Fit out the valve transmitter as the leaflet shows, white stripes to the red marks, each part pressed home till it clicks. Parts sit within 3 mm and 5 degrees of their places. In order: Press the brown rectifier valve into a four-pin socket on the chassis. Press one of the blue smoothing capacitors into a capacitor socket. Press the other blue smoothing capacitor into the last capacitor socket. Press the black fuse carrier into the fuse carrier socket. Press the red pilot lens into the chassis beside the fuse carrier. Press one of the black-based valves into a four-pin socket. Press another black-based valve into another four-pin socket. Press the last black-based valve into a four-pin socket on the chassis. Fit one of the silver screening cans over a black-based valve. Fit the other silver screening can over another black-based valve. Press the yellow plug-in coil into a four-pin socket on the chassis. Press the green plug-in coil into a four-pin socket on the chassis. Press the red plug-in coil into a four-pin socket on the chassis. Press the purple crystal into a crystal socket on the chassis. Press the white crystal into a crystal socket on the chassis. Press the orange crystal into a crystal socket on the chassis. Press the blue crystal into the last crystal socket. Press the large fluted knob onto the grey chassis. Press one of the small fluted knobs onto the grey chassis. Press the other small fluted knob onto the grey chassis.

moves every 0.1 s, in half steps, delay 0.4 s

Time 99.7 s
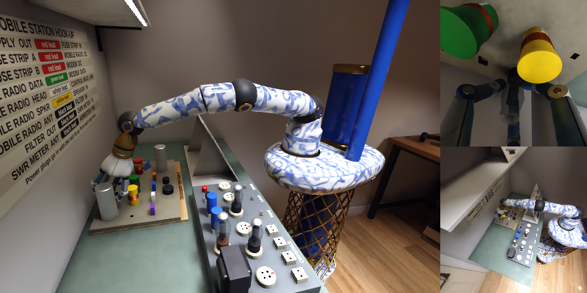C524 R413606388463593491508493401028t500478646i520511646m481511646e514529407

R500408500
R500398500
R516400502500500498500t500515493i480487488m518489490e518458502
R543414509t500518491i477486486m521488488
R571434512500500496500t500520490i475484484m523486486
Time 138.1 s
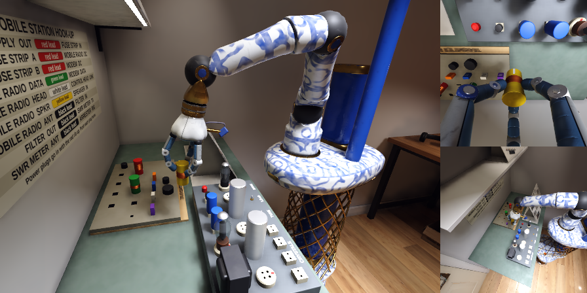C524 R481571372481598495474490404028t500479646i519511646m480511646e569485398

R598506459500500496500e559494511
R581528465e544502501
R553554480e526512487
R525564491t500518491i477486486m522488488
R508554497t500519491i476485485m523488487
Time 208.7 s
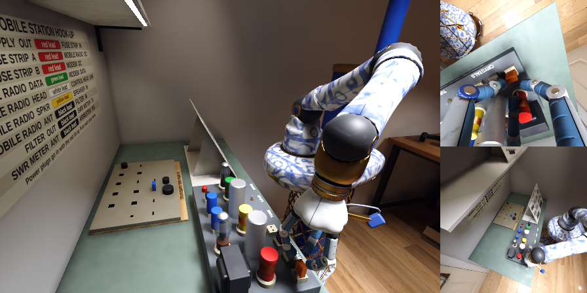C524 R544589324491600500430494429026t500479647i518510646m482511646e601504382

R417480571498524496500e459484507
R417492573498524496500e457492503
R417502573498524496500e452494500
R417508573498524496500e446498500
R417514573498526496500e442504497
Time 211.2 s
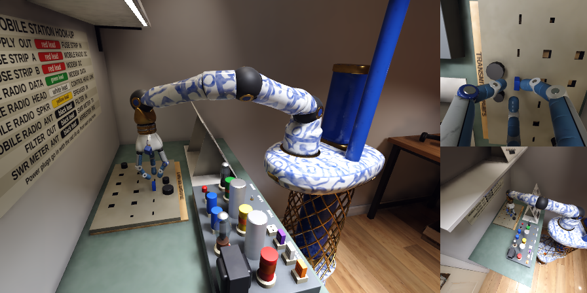C524 R441601412509599489404511525026t500479647i518510646m481511646e515523409

hold
R504508502500502500500
R507518507
R507524505500502500500
R504526500e501514492
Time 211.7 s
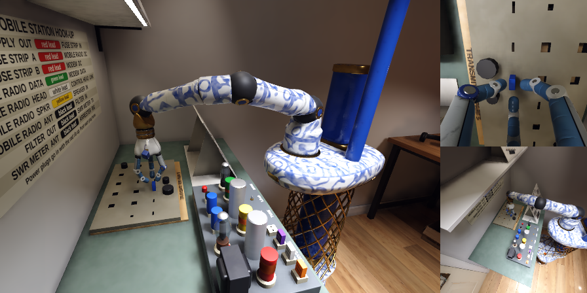C524 R440604412508599489404511526026t500479647i518510646m481511646e514525410

R500522500e499516494
R498514500
hold
hold
hold
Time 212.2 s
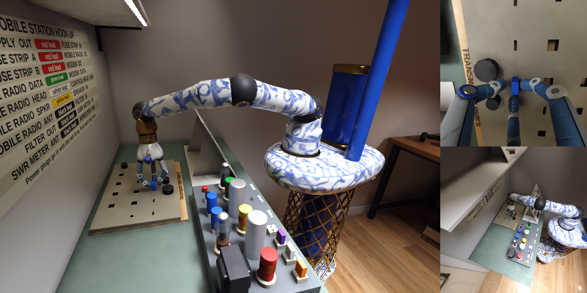C524 R441610413508599488405511528026t500479647i518510646m481511646e514526409

Rt500505500i496498500m504498500
hold
Rt500505500i496498500m504498500
Rt500505500i496497500m504497500
Rt500505500i496497500m504497500
Rt500505500i496497500m504497500
Rt500500499i500500499m504497500
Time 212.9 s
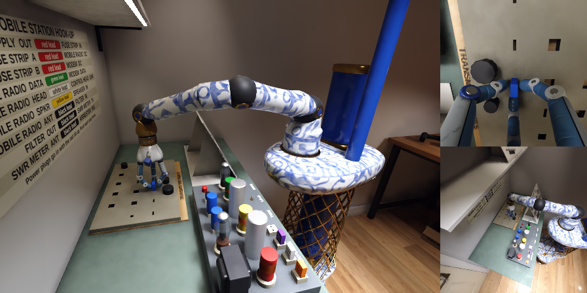C524 R441611413508599488405511528019t500483647i515509647m484509646e514527409

Rt500508496i490494494m509495495
Rt500516491i480488487m518489488
Rt500517491i479488487m518490487
R502488500t500515492i481489488m516491489
R502468500
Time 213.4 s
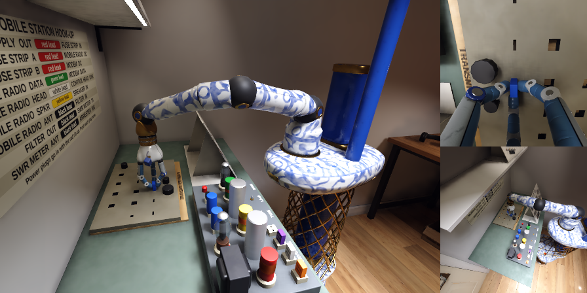C524 R441611413508599488405511528013t500486648i513508648m487507647e514527409

R507446495i482488488
R517428490
R535420480500500500500
R550422470t500516492m517491489e554442468
R565430461t500518490i479486485m520490487e567444460
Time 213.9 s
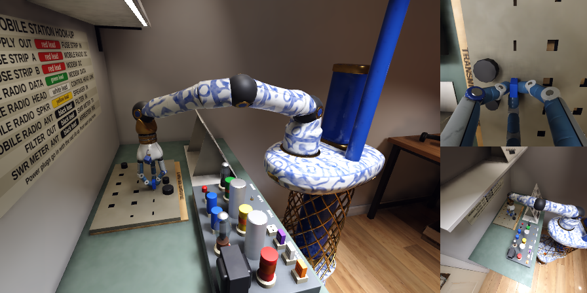C524 R441608413508599488404511528009t500488646i511507646m490506646e514526408

R576440455t500519489i477484483m522488485
R580448451502500500500t500520488i475484481m523487483
R582456451
R585460450
R587464448500500498500e587460480
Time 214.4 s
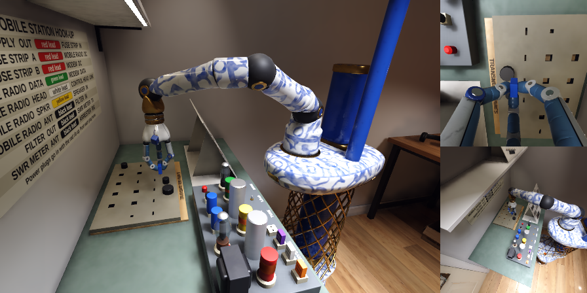C524 R452588407507599488404510528009t500488646i511507646m490506646e526511402

R587466448e589466482
R589468448500500500500e588466490
R587472448i476483481e587468496
R587472446e584472502
R589476446e584476506
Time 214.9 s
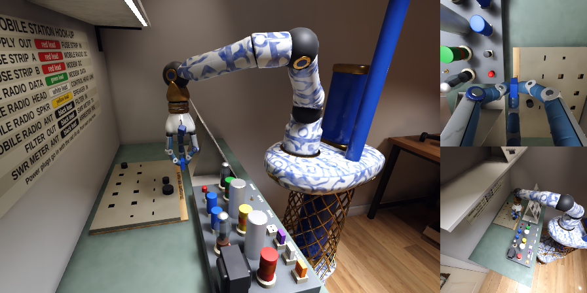C524 R474577394506599488404509528008t500488646i511507646m490506645e549496395

R591480446e582480508
R591484446e579486509
R589490444500500500500e577490511
R587502446e573496509
R587514448t500518490i479484484m519490486e568502506
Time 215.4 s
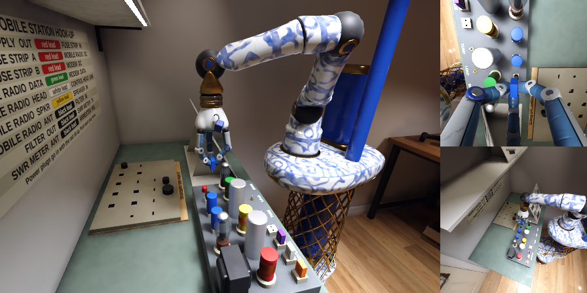C524 R501569378505599489404508528008t500488646i511507646m490506645e578487395

R582534451500498500500t500514492i483486488m515492490e559510499
R572554456e549518492
R554568466500500500500t501515492i482486487m516491490e534524484
R535576480t501518490i479485485m519490488e517526480
R521570490t501520488i477483482m521489485e505524478
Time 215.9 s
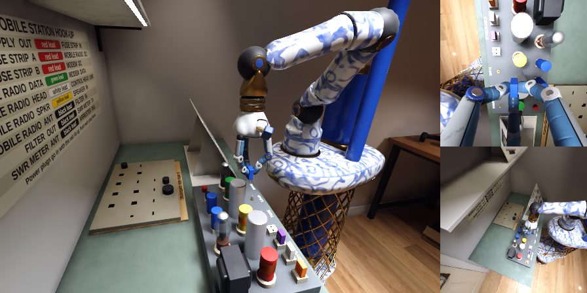C524 R525569364504599489404507528008t500488646i511507646m490506645e598487397

R508554497t501521488i476483481m522488484
R504534500
R500514500t501520488
hold
hold
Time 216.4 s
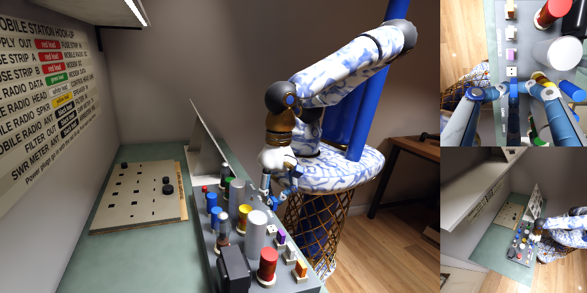C524 R536586358504599489404507528008t500488646i512506646m490506645e602492392

R502514500496502498500
R504530500495504495500
R504534502
R502528502
R500516502
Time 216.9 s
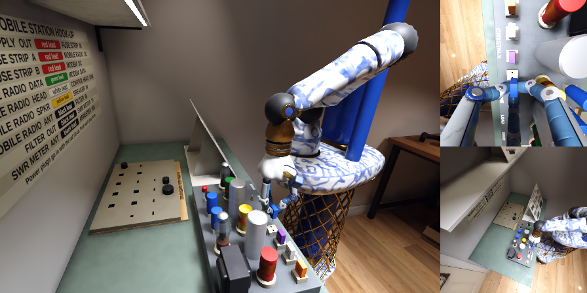C524 R536591357504599489404507527008t500488646i511506646m491506645e602494391

hold
hold
hold
R500500498500502498500
R500502498500502496500
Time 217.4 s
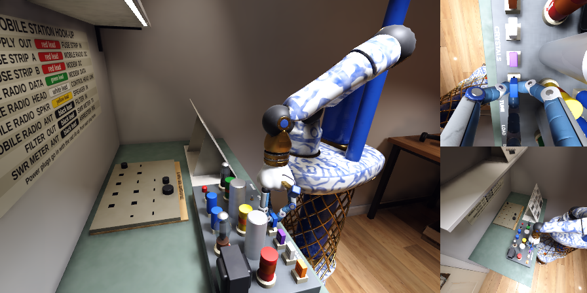C524 R537598357506599486405510529008t500488646i511506646m491506645e599495389

R500502498500502496500
R500502500
Rt501520488i476482481m521488485
R500502500
R500504500t501520488
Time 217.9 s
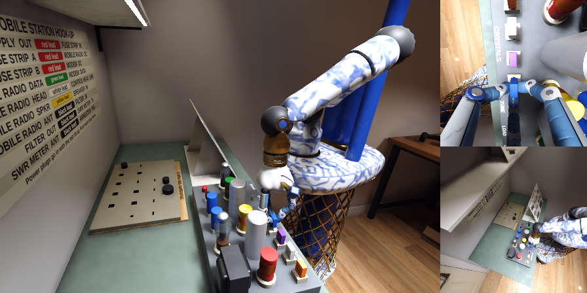C524 R537598357508599487405512530008t500488646i511506646m491506645e598496388

R500506500t501521488
Rt501521488
Rt501521488m520488486
Rt501521488
R500500500t501521488
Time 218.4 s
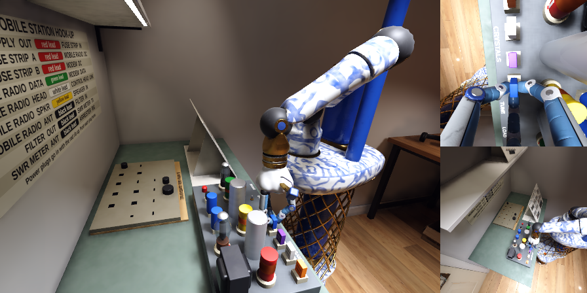C524 R537599357508599487405512530008t500488646i512506646m491506645e598496388

Rt501521487
R500508500t501521487i475482480e503510492
R500514500t501521487
R500518500t501521487
R500520500t501520488i476482481
R500520500t501520488m519488486
R500516500i475486482m522487484
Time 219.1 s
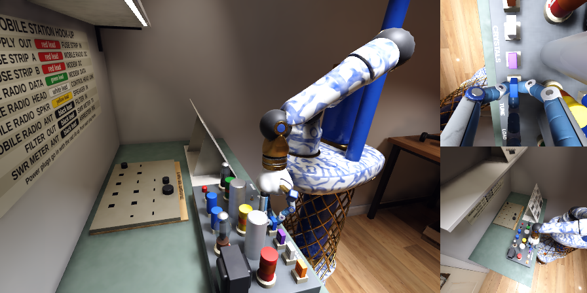C524 R537601357508599486405512530008t500488646i511506646m490506645e598497387

R500504498
R500492498
R500492500
R500494500
hold
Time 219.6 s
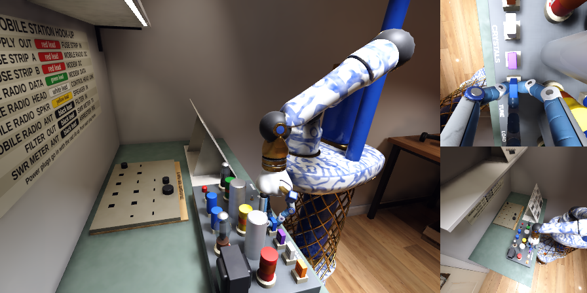C524 R537601357508599486405512530007t500488646i511506645m491505644e598497386

hold
Rt500510495i487492492m512493492
Rt500501500i499500500m501500500
Rt500499500i501500500m499500500
Rt500499500i501501500m499501500
Rt500498499i501500499m499501499
Rt500498499i502501499m498501499
Rt500495500i505502500m495502500
